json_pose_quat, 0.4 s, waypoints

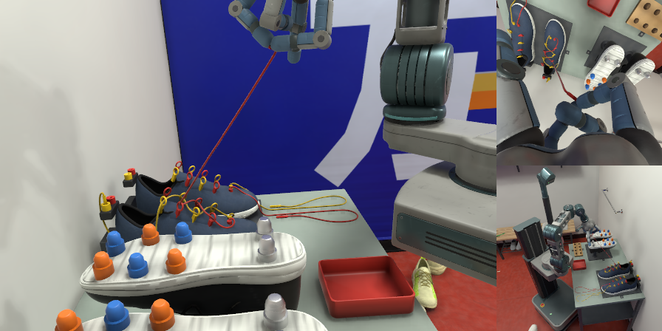R 270 334 391, 22 35 -91, -47 86 22, 84, tips 0 -126 136, 8 0 129, 0 -24 98, -8 0 130. Base. Camera -122 708 433, 72 -60 -34, -66 -75 -7
{"arm": {"position": [0.270, 0.334, 0.391], "rotation": [0.150, -0.222, 0.952, 0.149], "gripper": 0.084, "thumb": [0.000, -0.126, 0.136], "index": [0.008, 0.000, 0.129], "middle": [0.000, -0.024, 0.098], "ring": [-0.008, 0.000, 0.130]}, "base": [0.000, 0.000, 0.000]}

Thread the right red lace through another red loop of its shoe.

{"arm": {"position": [0.217, 0.312, 0.346], "rotation": [0.118, -0.226, 0.957, 0.139], "index": [0.001, 0.000, 0.124], "middle": [0.000, -0.024, 0.099], "ring": [-0.001, 0.000, 0.123]}}
